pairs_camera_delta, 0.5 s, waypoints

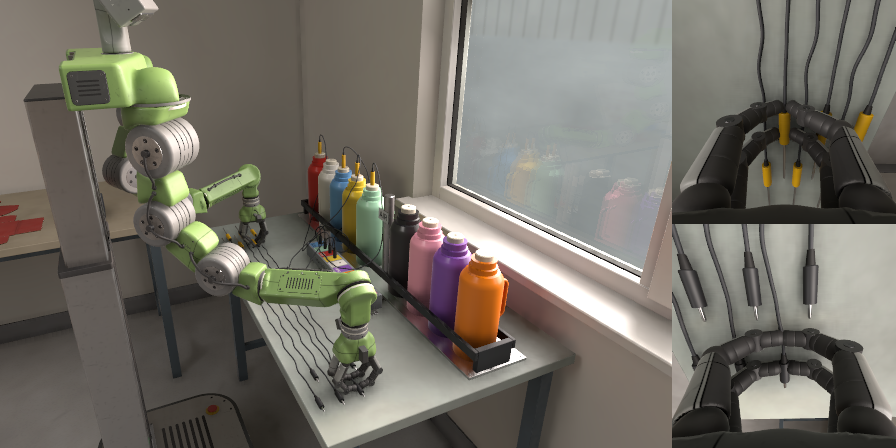R 42 373 1145, 1 92 40, 91 -17 38, 0, tips 19 -5 129, 18 4 129, -18 10 129, -18 -10 129. L -299 66 1824, 1 92 40, -91 18 -38, 1, tips 19 9 146, 18 -8 146, -18 -11 147, -18 13 147. Base. Camera 791, -1 -92 -39

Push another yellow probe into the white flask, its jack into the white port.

R: position x=+2 y=-75 z=+40 rotation rx=+11.6 ry=+2.6 rz=+2.3 thumb thumb_x=+0 thumb_y=+19 thumb_z=-15 index index_x=+0 index_y=-29 index_z=-26 middle middle_x=+0 middle_y=-30 middle_z=-24 ring ring_x=+0 ring_y=+29 ring_z=-23 | L: position x=+31 y=-61 z=-27 rotation rx=-7.9 ry=-0.8 rz=-10.2 grip=-1 thumb thumb_x=+0 thumb_y=-6 thumb_z=-3 index index_x=+0 index_y=+9 index_z=-4 middle middle_x=+0 middle_y=+11 middle_z=-5 ring ring_x=+0 ring_y=-11 ring_z=-4 | base forward=-1 left=+0 turn_left=+0.0
